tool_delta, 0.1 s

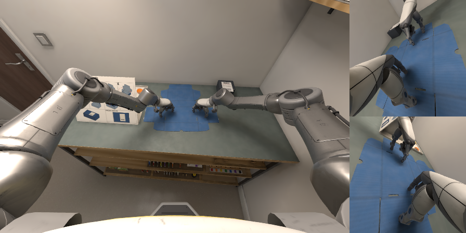R 171 683 588, -1 100 0, -81 -1 59, 50, tips 11 5 134, 17 94 136, 7 47 80, -11 43 71. L -55 683 590, 0 100 1, -82 0 -57, 50, tips 11 -6 134, 16 -97 135, 7 -47 80, -11 -43 72. Base. Head 0 50. Camera 701, 0 77 64, 100 0 0

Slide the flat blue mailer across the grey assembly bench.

R499500508501500500505t500499500i499507499m500500500r500500499 L500501507499500500507t499505500i500495500m500500500r500500500 B500500500
